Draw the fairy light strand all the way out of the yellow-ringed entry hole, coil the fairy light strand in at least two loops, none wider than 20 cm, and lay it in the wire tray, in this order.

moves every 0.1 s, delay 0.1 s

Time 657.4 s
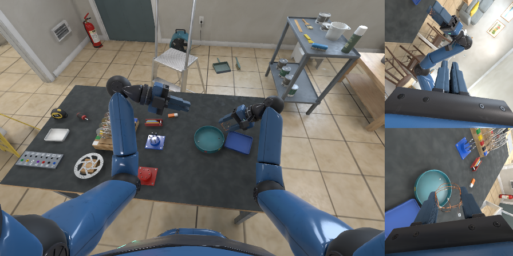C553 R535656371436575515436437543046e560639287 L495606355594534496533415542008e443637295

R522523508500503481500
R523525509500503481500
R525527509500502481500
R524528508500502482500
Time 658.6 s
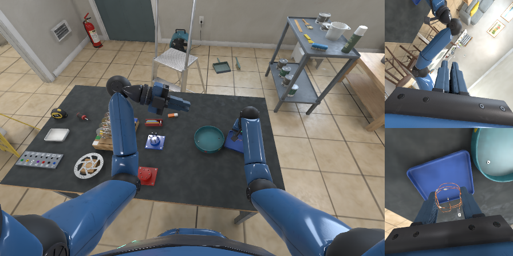C553 R562691379506598518413496550046e555638289 L495606355594534496533415542008e443637295

hold
R500500499501500500500
R499499499
hold
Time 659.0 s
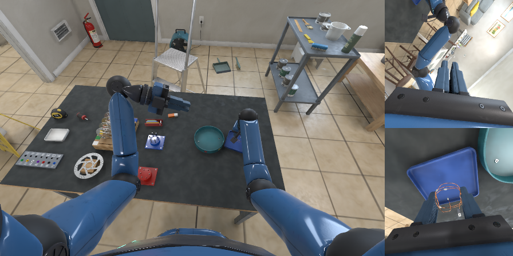C553 R564695379510598518414500550046e554638288 L495607355594534496533415542008e443637295

hold
hold
hold
hold
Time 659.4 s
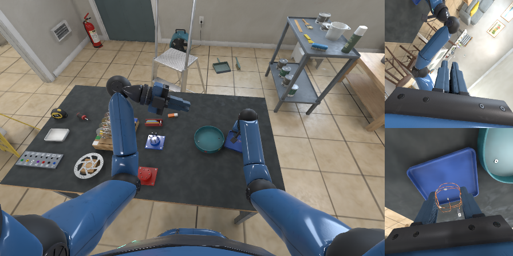C553 R564694379510598518414500550046e554638288 L495606355594534496533415542008e443637295

hold
hold
hold
hold
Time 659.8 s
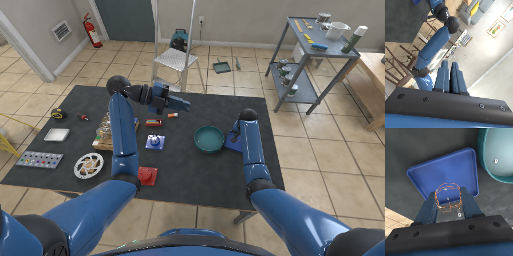C553 R564694379510598518414500550046e554638288 L495606355594534496533415542008e443637295

hold
hold
hold
hold
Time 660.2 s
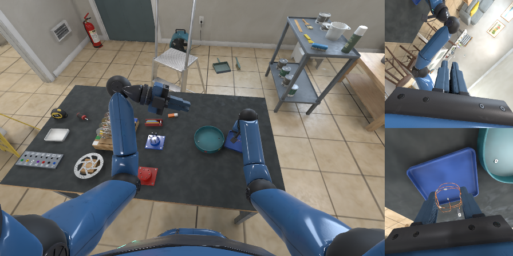C553 R564694379510598518414500550046e554638288 L495606355594534496533415542008e443637295

hold
hold
hold
hold
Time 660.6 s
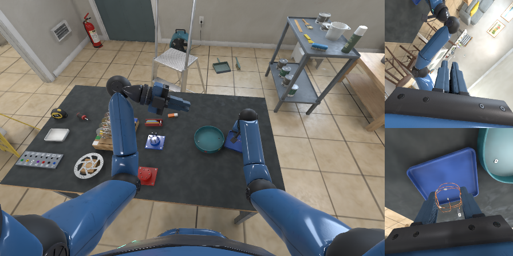C553 R564694379510598518414500550046e554638288 L495606355594534496533415542008e443637295

hold
hold
hold
hold
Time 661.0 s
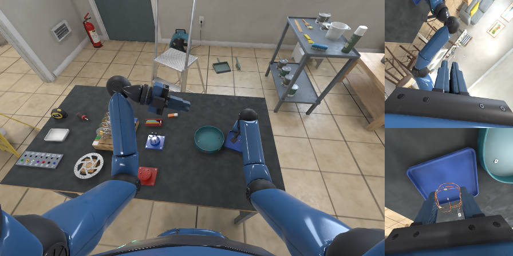C553 R564694379510598518414500550046e554638288 L495606355594534496533415542008e443637295

R500505500
R501509499
R501510499
R501509499
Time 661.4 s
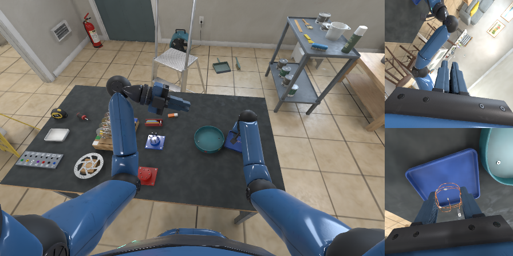C553 R564697379510598518414500550046e554638288 L495606355594534496533415542008e443637295

R501509499
R500508499
R500508499
R500507499
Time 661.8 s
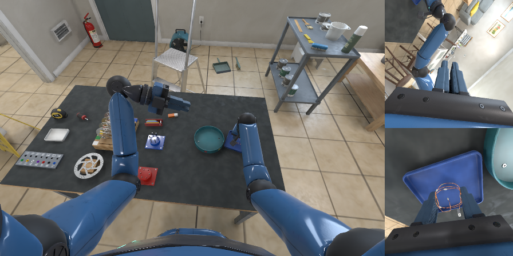C553 R564700379510598518414500550046e554638288 L495606355594534496533415542008e443637295

R501507499
R501506499
R500504499
hold
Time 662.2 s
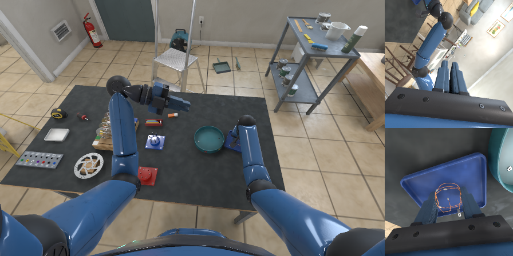C553 R565704378510598518414500550046e554639288 L495606355594534496533415542008e443637295

hold
hold
hold
hold
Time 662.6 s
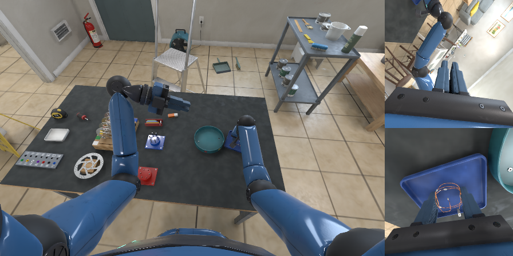C553 R565704378510598518414500550046e554639288 L495606355594534496533415542008e443637295

hold
hold
R500500500500500500522
hold
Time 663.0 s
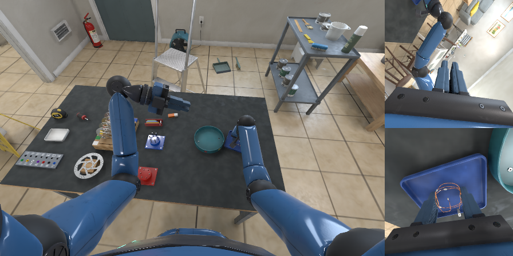C553 R565704378510598518414500550046e554639288 L495606355594534496533415542008e443637295

hold
R500499500
hold
hold
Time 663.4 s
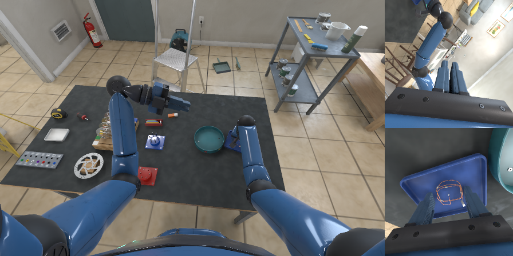C553 R565704378510598518414500550067e554639288 L495606355594534496533415542008e443637295

hold
hold
hold
hold
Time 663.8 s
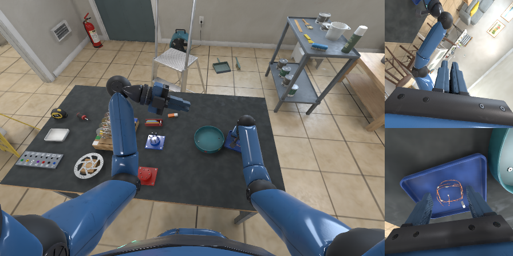C553 R565704378510598518414500550068e554639288 L495606355594534496533415542008e443637295

hold
hold
hold
hold
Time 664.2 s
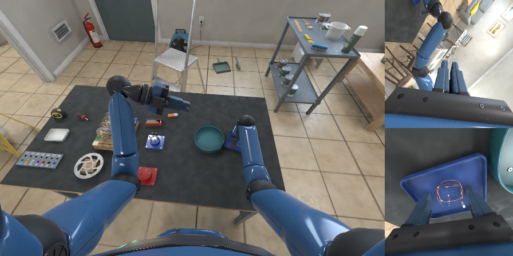C553 R565704378510598518414500550068e554639288 L495606355594534496533415542008e443637295

hold
hold
hold
hold
